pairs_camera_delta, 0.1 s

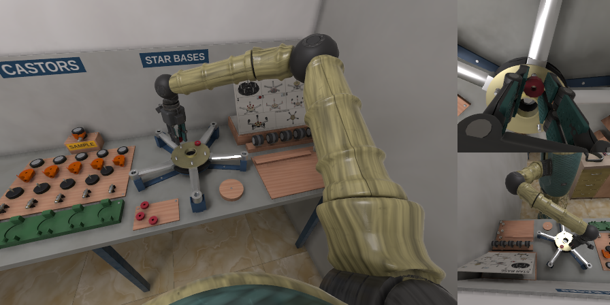R -222 -65 823, 1 75 66, 70 -48 54, 26. Base. Head -24 42. Camera 625, 0 -75 -66

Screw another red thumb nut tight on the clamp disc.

position x=+0 y=+11 z=+10 grip=-9 | base forward=+0 left=+0 turn_left=+0.0 | head pan=+0.1 tilt=+0.0
